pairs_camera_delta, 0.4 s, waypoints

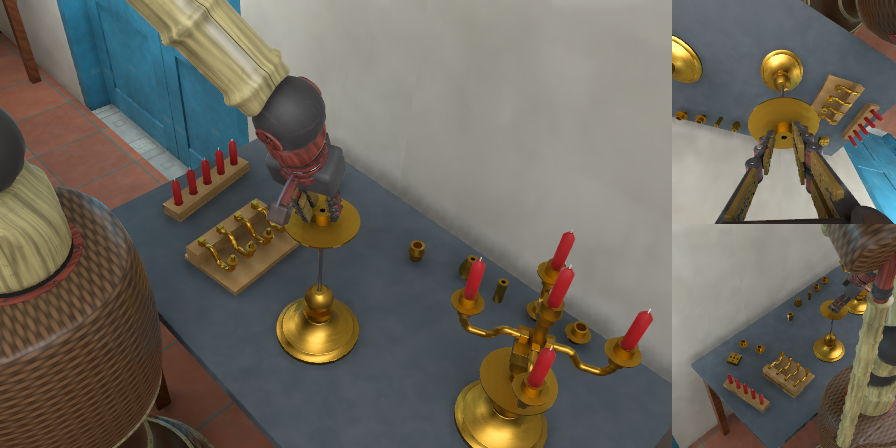R -22 -24 946, 11 35 93, -94 -28 21, 27. Base. Camera 1700, 4 -72 -70

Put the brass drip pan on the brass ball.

position x=-5 y=+70 z=+67 grip=-27
